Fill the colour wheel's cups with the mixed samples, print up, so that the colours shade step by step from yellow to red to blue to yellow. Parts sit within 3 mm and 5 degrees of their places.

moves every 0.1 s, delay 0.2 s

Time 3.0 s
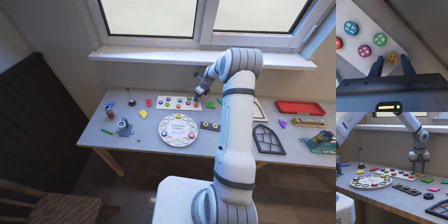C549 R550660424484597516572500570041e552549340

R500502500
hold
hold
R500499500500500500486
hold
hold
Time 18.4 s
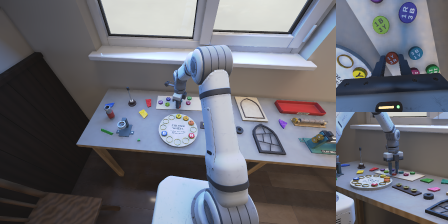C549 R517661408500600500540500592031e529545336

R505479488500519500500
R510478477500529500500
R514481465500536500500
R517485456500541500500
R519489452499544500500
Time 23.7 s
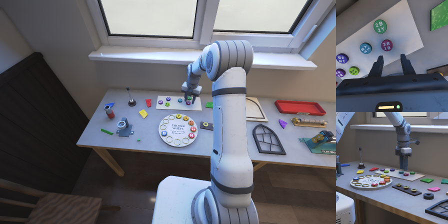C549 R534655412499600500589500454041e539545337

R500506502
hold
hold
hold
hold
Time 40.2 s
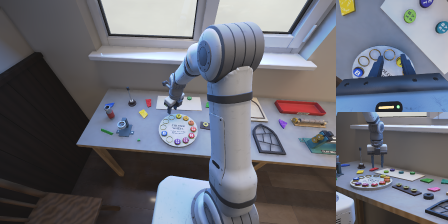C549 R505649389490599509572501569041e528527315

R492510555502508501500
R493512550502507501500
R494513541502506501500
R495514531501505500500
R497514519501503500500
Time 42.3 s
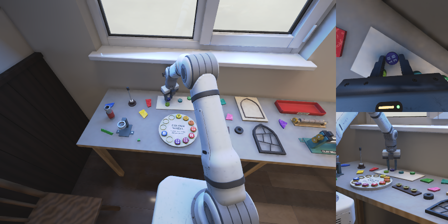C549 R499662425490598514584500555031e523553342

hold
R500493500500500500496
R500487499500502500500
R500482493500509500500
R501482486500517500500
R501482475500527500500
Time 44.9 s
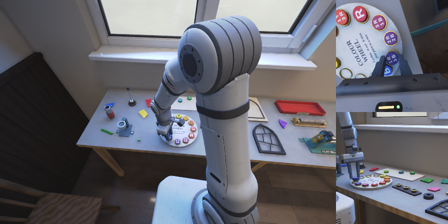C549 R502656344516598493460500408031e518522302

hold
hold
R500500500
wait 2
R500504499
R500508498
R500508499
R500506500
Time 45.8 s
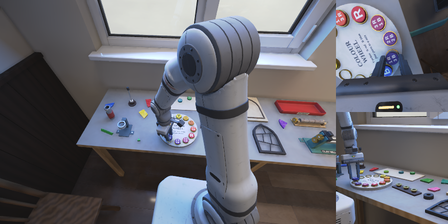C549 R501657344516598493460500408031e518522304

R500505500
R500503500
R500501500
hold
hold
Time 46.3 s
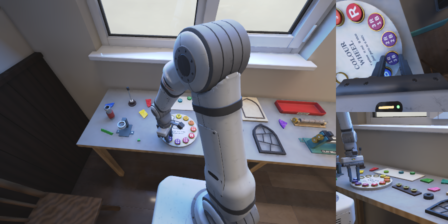C549 R501660344516598493460500408031e517523305

R500500500500500500510
hold
hold
hold
hold
hold
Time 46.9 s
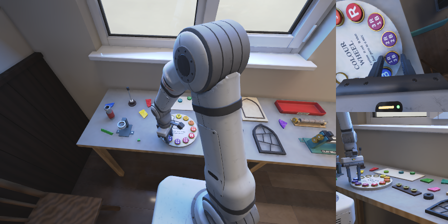C549 R501660344516598493460500408041e517524305

R500493500
R500487502500499500500
R502482509500493500500
R505481520500486500500
R509482535500479501500
R512486548500473501500
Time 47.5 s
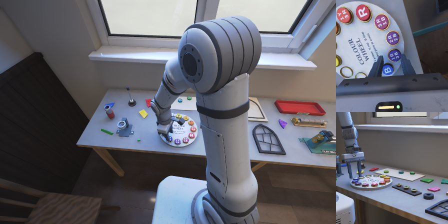C549 R502654347517598494467500406041e519522303

R514492557500469501500
R515496562500467502500
R516498564500466502500
R516501565500465502500
R515504564500465502500
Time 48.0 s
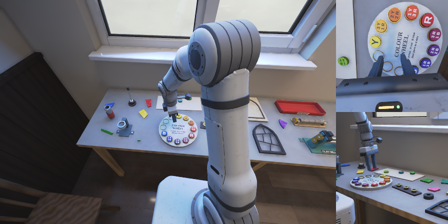C549 R509648375515599503520500402041e523524310

R515507563500466502500
R515509560500468501500
R514512555499471501500
R511514545500475501500
R508516534500480500500
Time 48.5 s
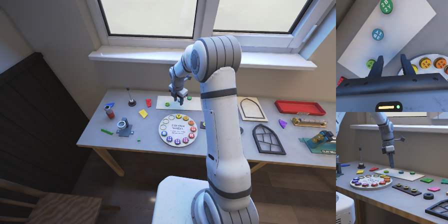C549 R517651408508599509574500432041e527537328

R504515520501485500500
R502513510501490500500
R501507504
hold
R499500499500500500500
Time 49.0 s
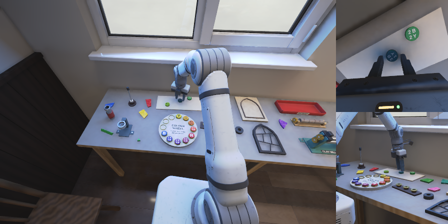C549 R520659422505599511590500457041e530549340

R500499499
R500500500
R500504500
R500508500
R501507500
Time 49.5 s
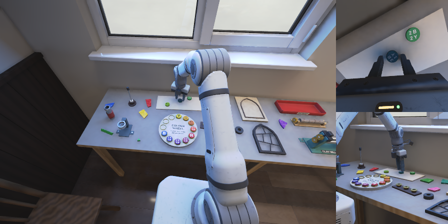C549 R520659422505599511590500457041e530549340

R501504500
hold
hold
R500500500500500500487
hold
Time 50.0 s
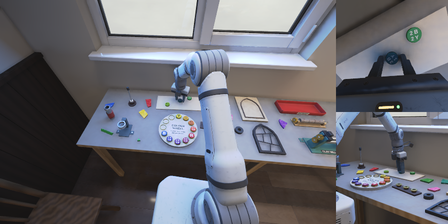C549 R520662422505599511590500457041e530550341

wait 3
R500500500500500500496
hold
hold
R500493499
R499486498500502500500
R496480492500510500500
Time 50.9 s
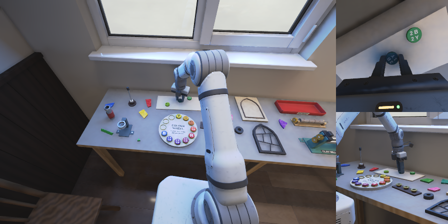C549 R520662422505599511590500457031e530550341

R492478484500520500500
R485478470500530500500
R479482457500537500500
R474486448500543499500
R472490444500546499500
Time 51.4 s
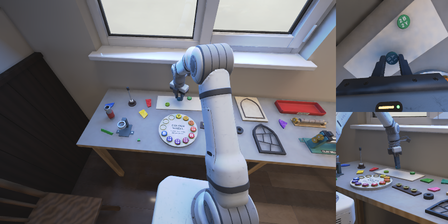C549 R517652414507599509575501434031e528542334

R471495442500548500500
R472499441500548500500
R473503444499545500500
R475506450499541500500
R480511459500535500500
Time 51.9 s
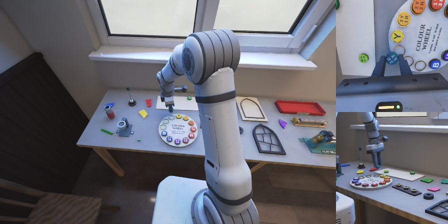C549 R501648382512599500491501400031e519529315

R485514469500529500500
R490514481500521500500
R495513491500513500500
R498508496500506500500
hold
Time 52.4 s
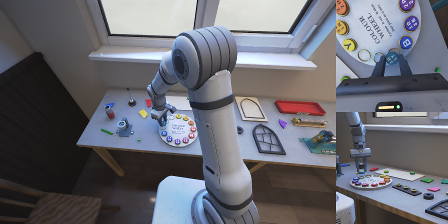C549 R492654364510599494442501419031e515528313

R500499500
hold
hold
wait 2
R500504500
R500508500
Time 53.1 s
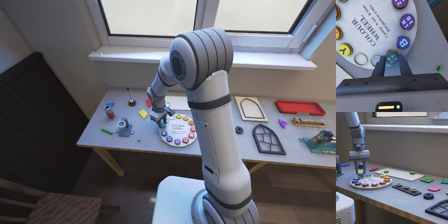C549 R492656364510599493439501421031e515529313

R500508500
R500506500
R500505499
R500503500
R500501500
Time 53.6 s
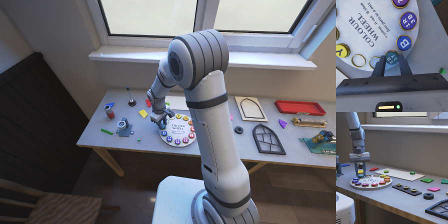C549 R492659364510599493439501421031e514530315

hold
hold
R500500500500500500510
hold
hold
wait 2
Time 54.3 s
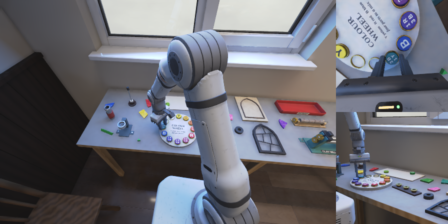C549 R492660364510599493439501421041e514530315

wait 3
R500494500
R501487501500499500500
R505482506499492500500
R510482513499482499500
R517484524499473498500
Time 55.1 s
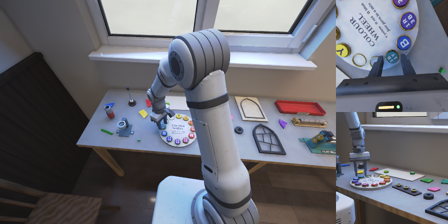C549 R492656364510599494441501419041e515529313

R523487533499467497500
R529491540499462497500
R532494543499459497500
R533496544500457497500
R532499545500457498500
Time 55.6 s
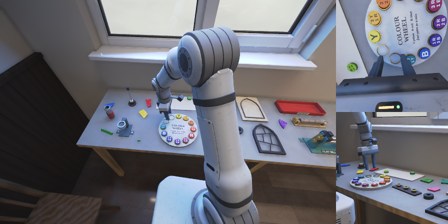C549 R502649378516599499487501401041e519529316

R532501545501457498500
R532503545501457499500
R532505545501457499500
R532507544501458499500
R529509541501460500500
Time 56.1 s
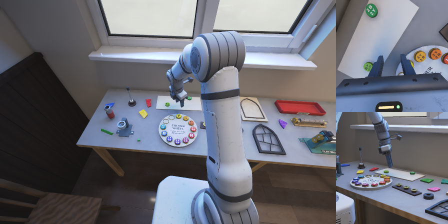C549 R520649403515598513562500422041e527534325

R526511537501463500500
R522513530501468500500
R517514523501474500500
R510513514501482500500
R504511507501488500500
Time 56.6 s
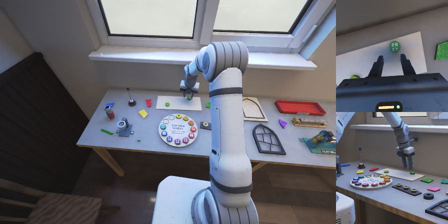C549 R535654424504598521598500481041e538543336

R501506502
hold
R500500499500500500500
hold
hold
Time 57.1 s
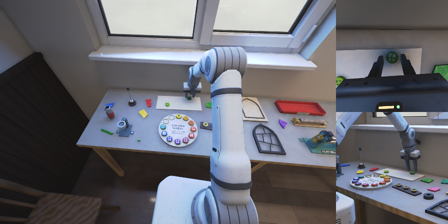C549 R538659428499597523600500501041e540547339

R500503501
R500506501
R500506501
R500503500
R500501500
hold
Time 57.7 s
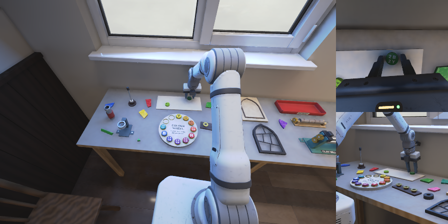C549 R538661428499597523600500500041e540549341

R500500500500500500487
hold
hold
hold
hold
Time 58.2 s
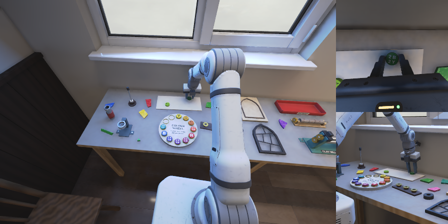C549 R538661428499597523600500500031e540549341

hold
R500493500
R499487499
R494480493500499500500
R487478484500498500500
R478478471500498500500
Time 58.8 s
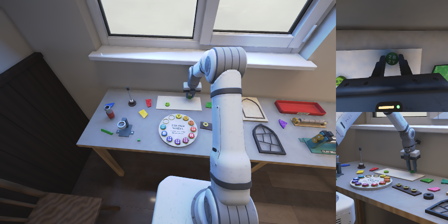C549 R536656427499597523600501501031e540546338

R469482460499497500500
R462486453499496500500
R459491449500496500500
R458495447500496500500
R458499447499496500500
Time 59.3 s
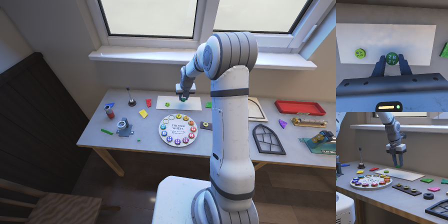C549 R520648406498597523600500507031e532531322

R461503450499497500500
R465507454499497500500
R471511462500497501500
R477514471500498501500
R486514483
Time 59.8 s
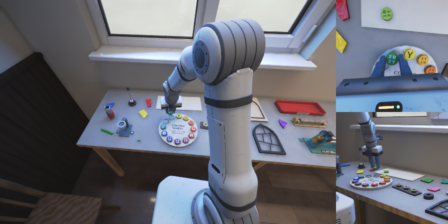C549 R500650380497597523599500513031e524524309

R493513492499499500500
R498508497
hold
hold
hold
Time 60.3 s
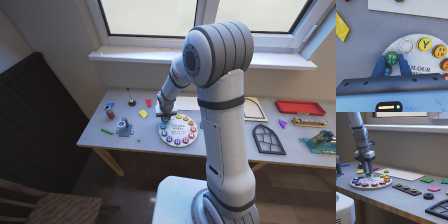C549 R496656375496598522599500514031e521525310

R500500500
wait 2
R500503501
R500506501
R500507501
R500506500
R500505500
